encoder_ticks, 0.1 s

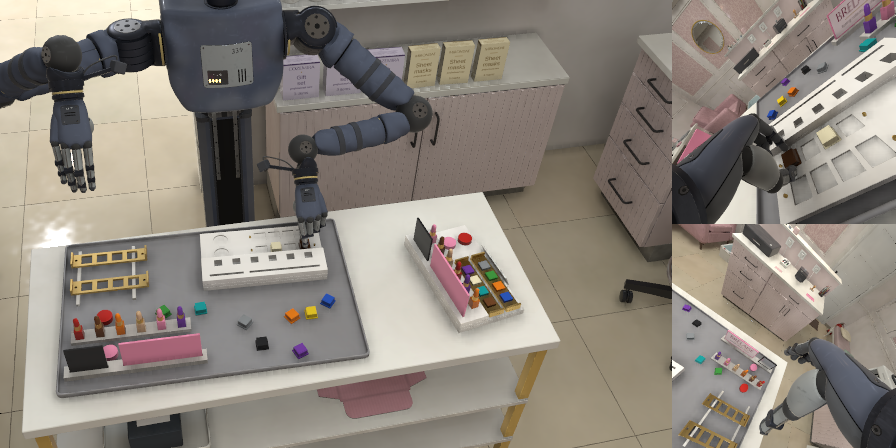R joints 91 66 -53 110 -102 98 -141, 502 -325 409, 0 0 -100, 100 0 0, 96, tips 15 -12 123, 21 106 124, 4 106 125, -13 107 122, -28 104 102. L joints 44 49 -84 131 1 -80 84, 434 136 44, 19 -1 -98, -98 5 -19, 15, tips 15 -26 124, 15 -66 126, 7 -45 62, -10 -43 55, -22 -42 51. Torso joints 757. Base. Camera 1764 -155 1468, -68 19 -71, 22 97 5
3084,2794,1445,3302,887,3164,445,96,15,-12,123,21,106,124,4,106,125,-13,107,122,-28,104,102,2549,2603,1098,3537,2064,1137,2999,15,15,-26,124,15,-66,126,7,-45,62,-10,-43,55,-22,-42,51,757,0,0,2048

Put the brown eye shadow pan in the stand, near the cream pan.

3083,2794,1445,3300,886,3163,443,96,15,-12,123,21,106,124,4,106,125,-13,107,122,-28,104,102,2569,2577,1115,3540,2097,1102,2985,24,15,-20,124,15,-74,126,7,-44,68,-10,-42,59,-21,-40,55,757,0,0,2048
